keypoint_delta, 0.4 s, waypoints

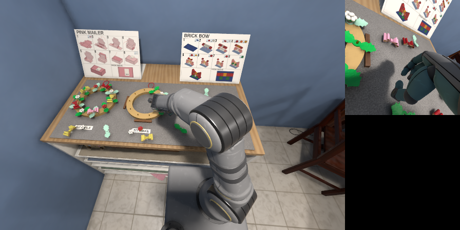R 11 586 435, -4 100 5, 71 0 70, 7, tips 15 25 89, 15 52 90, 5 36 61. Base. Camera 1502, 0 81 58, 100 0 0

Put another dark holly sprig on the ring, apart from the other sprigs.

R529516436510501485512501495t500499502i499503502m500500500 B500500500
